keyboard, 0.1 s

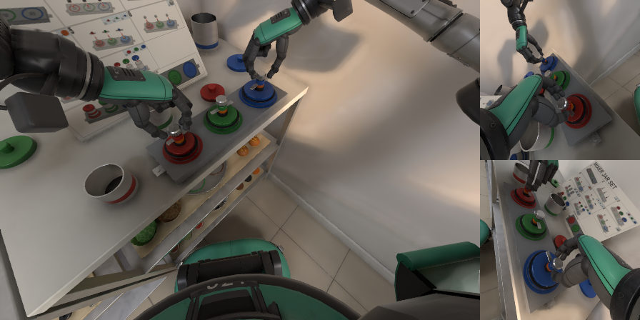R 69 259 423, -7 100 0, -100 -7 -4, 31, tips 15 24 124, 24 70 125, 6 70 125, -10 41 65, -21 39 59. L -129 259 221, 6 100 5, -80 7 -60, 31, tips 15 -24 124, 24 -70 125, 6 -70 125, -10 -41 65, -21 -39 59. Base. Camera 352, 3 87 50, 100 -3 0

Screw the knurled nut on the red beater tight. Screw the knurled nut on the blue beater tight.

R> q10 x1 L> q5
